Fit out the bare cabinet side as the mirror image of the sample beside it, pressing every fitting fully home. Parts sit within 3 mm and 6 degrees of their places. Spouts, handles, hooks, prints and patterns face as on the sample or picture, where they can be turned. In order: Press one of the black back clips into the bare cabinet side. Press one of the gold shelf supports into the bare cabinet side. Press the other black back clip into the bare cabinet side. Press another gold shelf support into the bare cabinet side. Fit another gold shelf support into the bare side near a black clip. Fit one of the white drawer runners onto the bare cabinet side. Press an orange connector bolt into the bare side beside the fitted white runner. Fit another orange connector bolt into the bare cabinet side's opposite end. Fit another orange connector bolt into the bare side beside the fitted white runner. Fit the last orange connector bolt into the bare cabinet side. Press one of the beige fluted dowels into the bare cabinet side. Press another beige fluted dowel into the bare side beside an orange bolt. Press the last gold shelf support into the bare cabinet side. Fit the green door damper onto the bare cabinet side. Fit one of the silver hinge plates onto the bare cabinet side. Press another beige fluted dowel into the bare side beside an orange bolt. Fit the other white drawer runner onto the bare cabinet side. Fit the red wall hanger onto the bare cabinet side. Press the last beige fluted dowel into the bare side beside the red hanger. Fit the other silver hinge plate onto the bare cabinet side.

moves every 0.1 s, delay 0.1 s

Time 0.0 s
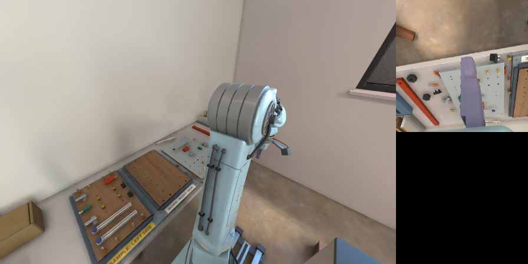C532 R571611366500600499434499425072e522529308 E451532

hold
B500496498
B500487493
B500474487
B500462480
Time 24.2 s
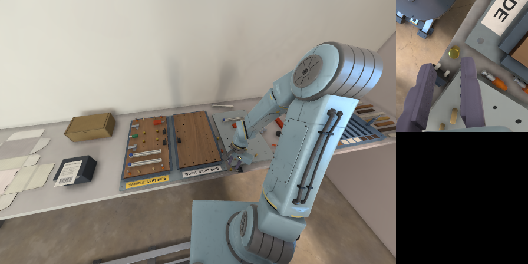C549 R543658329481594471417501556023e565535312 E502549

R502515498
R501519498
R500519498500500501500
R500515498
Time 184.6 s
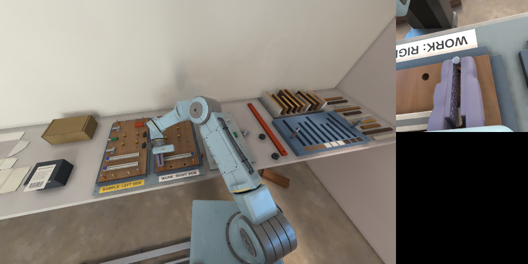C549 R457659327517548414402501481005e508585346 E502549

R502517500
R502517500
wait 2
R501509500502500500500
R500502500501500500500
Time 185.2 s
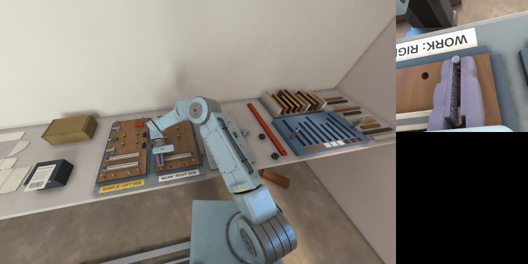C549 R457659327517548414402501481005e508585346 E502549

R500500499500500500500
R500500499500500500510
R500500499500500500506
hold
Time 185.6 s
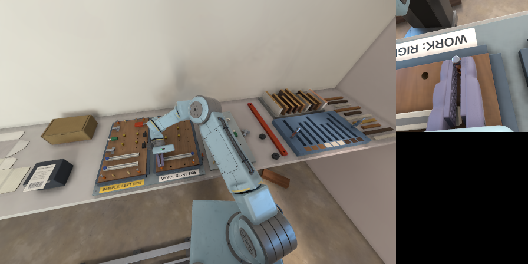C549 R457659326517549414402501481014e509584345 E502549

hold
hold
hold
R500492500500500500540
R500482500501499501540
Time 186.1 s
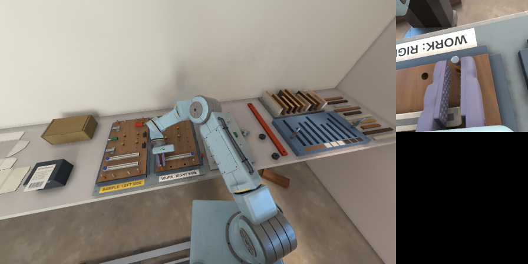C549 R457659326517549414402501481012e509583345 E502549

R504476501504496507540
R512476503507492514533
R525480505511487521500
R535486507515483525500
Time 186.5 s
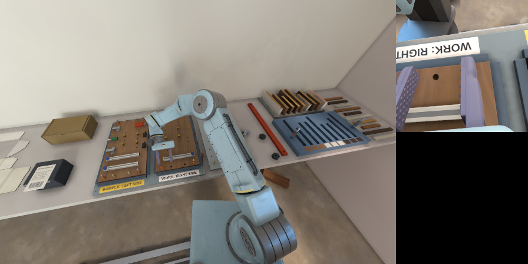C549 R461649327516558420405488472058e517571342 E502549

R541493509517480525500e545462489
R543498510517477524500
R543502510517475522500
R544503510518474520500
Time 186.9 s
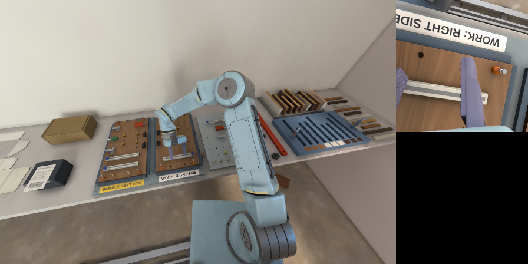C549 R479646331512580441428466439058e537555336 E502549

R543506510518474517500
R543509511518472516500
R542512510518471513500e533481481
R540515510519472511500e528485482
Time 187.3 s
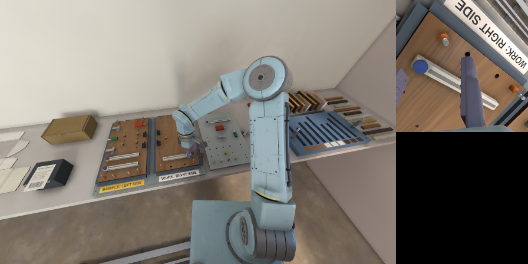C549 R498649336506595470470473409058e552545327 E502549

R535518509518474508500
R529520507516476506500
R519519505511483504500
R511515503506491502500
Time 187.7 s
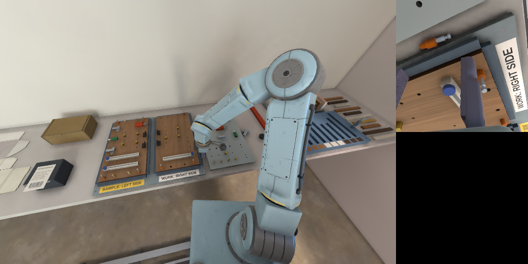C549 R512657339501600495509495400058e558541323 E502549

R505508501
hold
hold
hold
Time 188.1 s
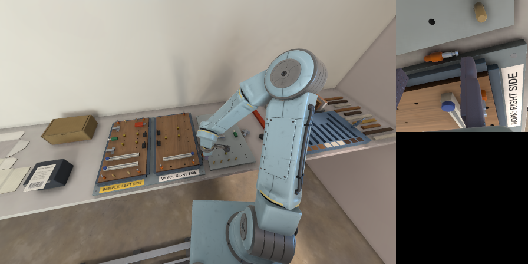C549 R514660339500600499513499401058e557541323 E502549

R499499501500503500500
R499497501501507500500
R499496502501517500500
R499495502500527500500
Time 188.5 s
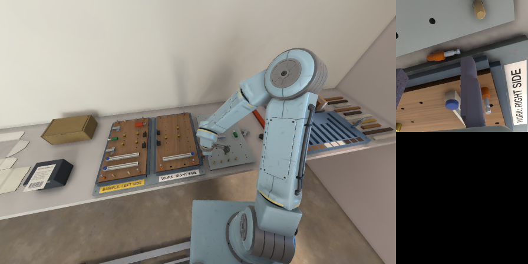C549 R513659340500600500500500400058e556540322 E502549

R498496504500535500500
R497497506500539500500
R497497507500540500500
R497498507500540500500e492498498
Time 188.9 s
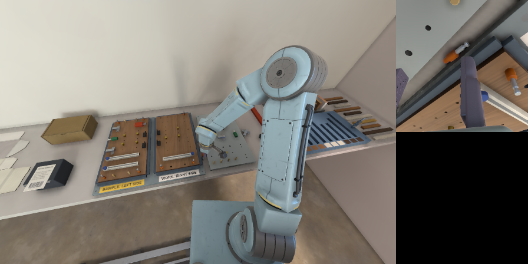C549 R512658342500600499446499416058e552538319 E502549

R496499507500539500500
R497500507500540500500
R497499506500540500500
R496499507500540500500
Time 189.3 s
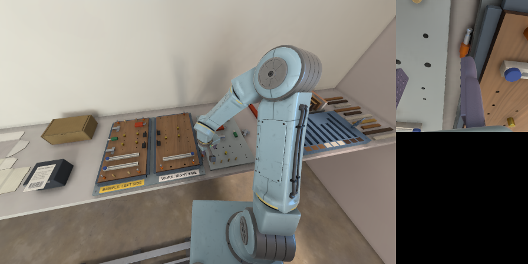C549 R511657345500600499408500461058e547538318 E502549

R496500507500540500500
R497500507500540500500
R497500507500540500500
R497501507500540500500
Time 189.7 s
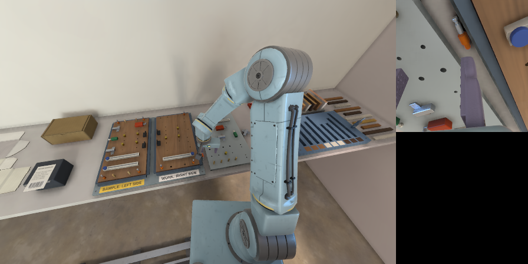C549 R509657348500600499404501528058e541537317 E502549

R496502507500540500500
R496502507500540500500e490502501
R497502507500539501500
R497503507500539501500
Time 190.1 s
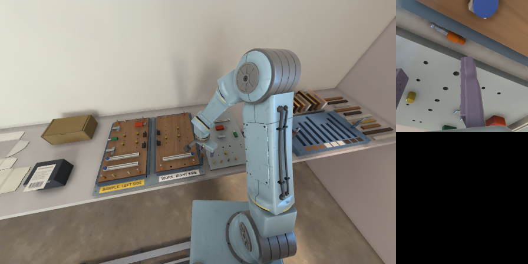C549 R508658351500600499432501573058e536538317 E502549

R497503505500536500500
R498503504500531500500
R499503503500522500500
R499503502500512500500
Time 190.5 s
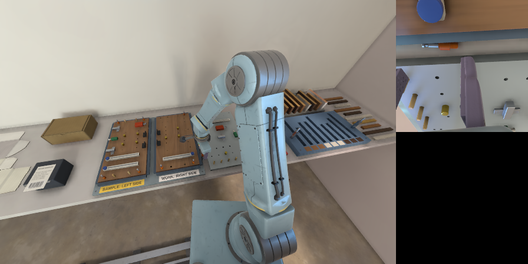C549 R507660353500600499473501596058e531539317 E502549

R499502501500505500500
hold
hold
R504508498500501500490
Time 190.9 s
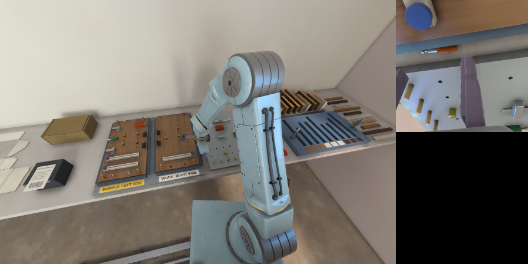C549 R507660353500600499476501597058e530539317 E502549

R507516497500502500500
R506520497
R504519498500501500500
R502515499
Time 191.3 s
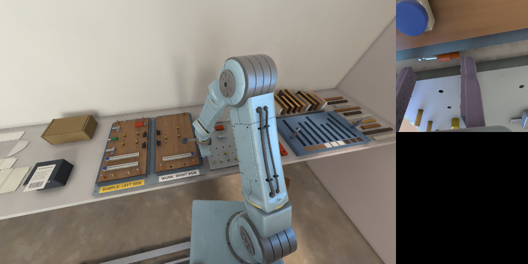C549 R509668352500600499478501598048e529543321 E502549

R500510500
R500505499
R500502498
hold
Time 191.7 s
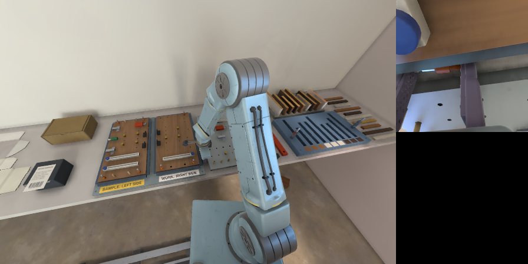C549 R509671352500600499479501598048e527545323 E502549

hold
R500499500500500500460
R500499500500500500460
R500500500500500500460
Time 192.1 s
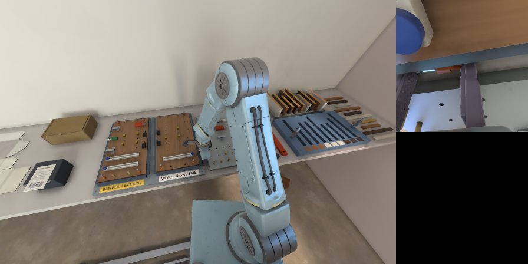C549 R509670352500600499479501598044e527544323 E502549

R500500500500500500490
R500500500500500500490
R500500500500500500490
hold
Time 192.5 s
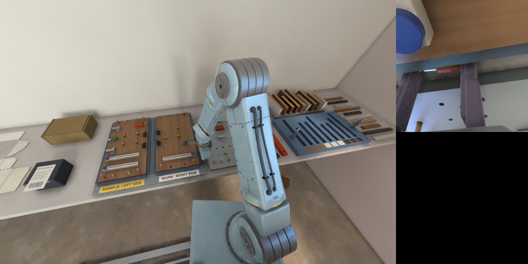C549 R509670352500600499479501598042e527544323 E502549

hold
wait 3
R500493500
R500484500500497500500
R498475501500488500500
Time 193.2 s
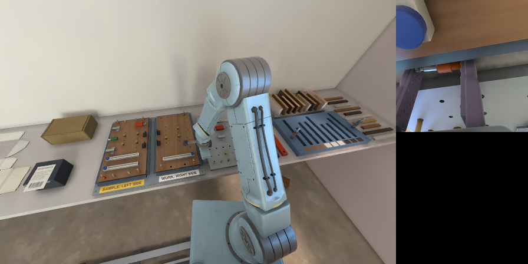C549 R509666352500600499474501597042e529542321 E502549

R495471502500478499500
R488471505500471499500
R481474507500466500500e513494495
R476480510499464500500
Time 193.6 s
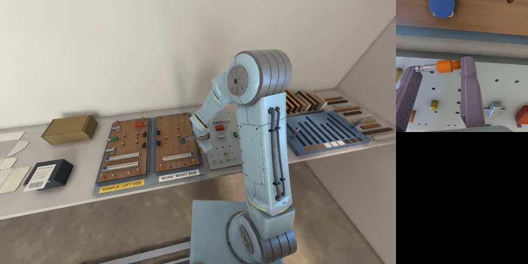C549 R504655354500600499440501580042e534537316 E502549

R473487511500464500500
R469494511500463500500
R468499512500463500500
R469506512500463500500
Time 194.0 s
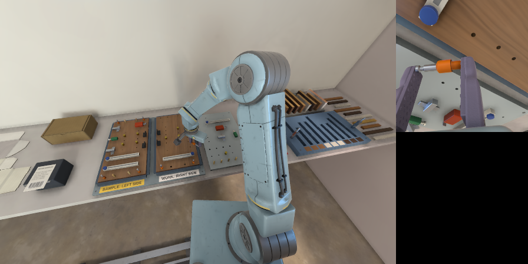C549 R492651359501600499407501536042e533541320 E502549

R471511511500464500500
R476515509500469500500
R482517507500474500500
R489515504500483501500
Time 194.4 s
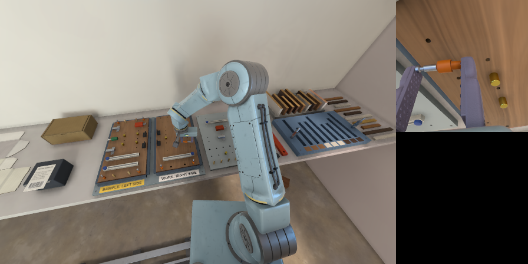C549 R481657363501600499401501488042e529549329 E502549

R496511501500492501500
R500506500501497500500
hold
R500500500500500500500
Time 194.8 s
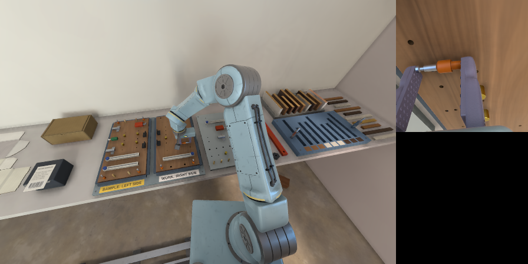C549 R480661363501600499402501481042e528551330 E502549

hold
hold
R500503501
R500506501
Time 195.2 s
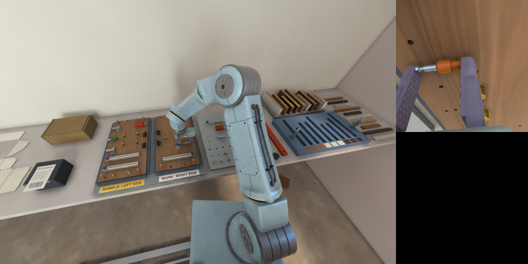C549 R480661363501600499402500481042e528552331 E502549

R500506501
R500504500
R500503500
R500503500500500500510
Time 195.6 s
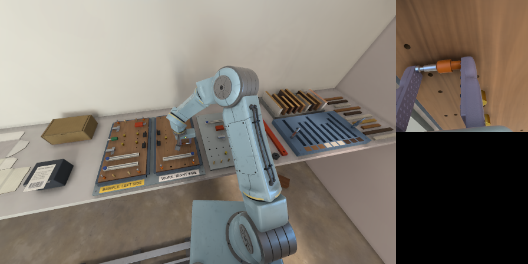C549 R480663363501600499402500481042e527553332 E502549

R500502500500500500507
hold
hold
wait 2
R499495500500501501500
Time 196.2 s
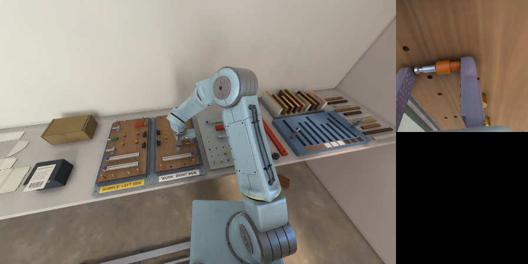C549 R480664363501600499402500481049e527553332 E502549

R499489500500503502500
R499486500498512507500
R500486500497521514471e528493500
R502488501495527518500
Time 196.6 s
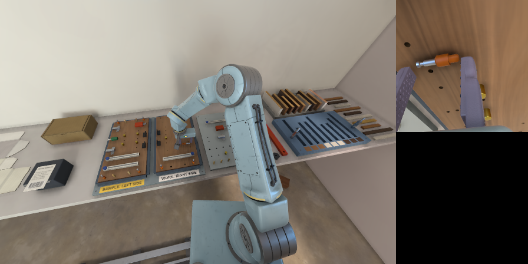C549 R479659363493600498400493493049e533550331 E502549

R504488501492531520500
R506490502489531521500
R508492503487530521500
R509495503484530520500
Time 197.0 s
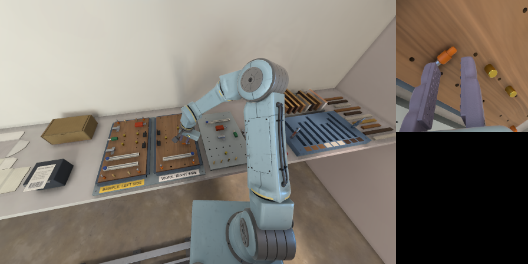C549 R482654364459591495418465545020e552550333 E502549

R510496503482529520500
R511497503479527521500
R511498503477525521500
R511500502475524520500
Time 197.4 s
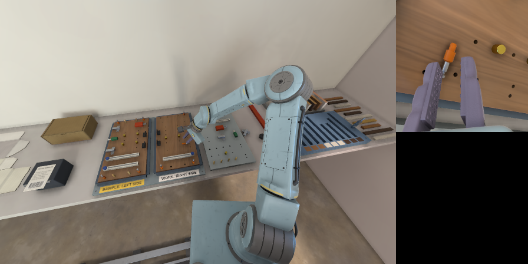C549 R485652365435575493451465580020e576563339 E502549

R510501502475521519500e559552509
R509502502476517518500e550554507
R508503502478514516500e539549504
R504504501484509511500e524535502
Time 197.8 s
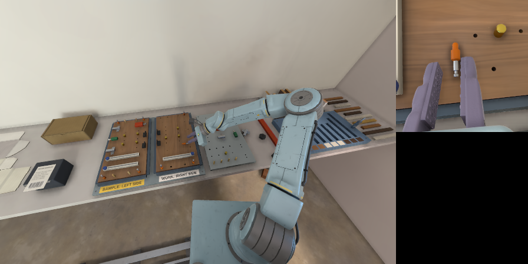C549 R489653366415552492484489598020e597584342 E502549

R502504501491505506500e513522501
R501502500
R501501500499500501500
hold
